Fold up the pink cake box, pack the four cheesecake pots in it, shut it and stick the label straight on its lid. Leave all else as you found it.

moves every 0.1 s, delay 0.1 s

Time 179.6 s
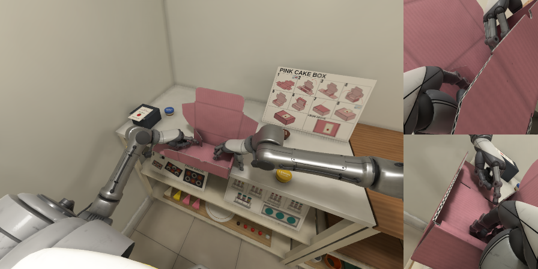C543 R527640354496600504416495555104t509490633i525613635m507612636r489613632e617572285 L474644378538591516416541465000t527415602i532379630m506456570r489459563e409639286 E525543

R500512499 L456492507498503503500i499502501
L452492513499504502500
L452492509499505502500
L452493499499506503500
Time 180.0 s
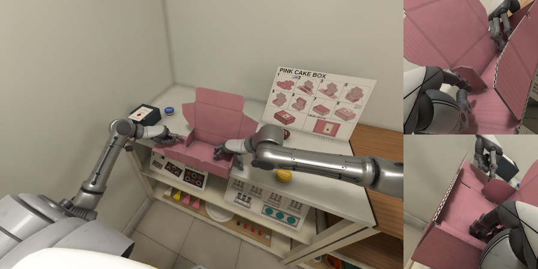C543 R527640354496600504416495555104t509490633i525613635m507612635r489613632e617572285 L457641381535593514413538468000t527415602i531381631m506456570r489459563e401634289 E525543

Rm498504501 L455494486498506504500e474484494
L458496473498506505500e475488484
L466497464498506506500e476491475
L476499458498505506500
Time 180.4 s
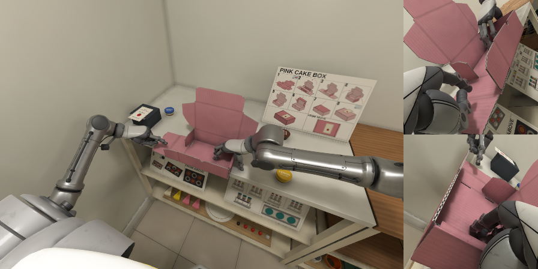C543 R527640354496600504416495555104t509490633i525613635m507612635r489613632e617572285 L437638371530595509408531476000t527415602i531381631m506456570r489459563e387626283 E525543

Rm498505501 L494500459498503505500
L514501465498502503500
L524503481498503502500
Rm498505502 L525504498499504501500
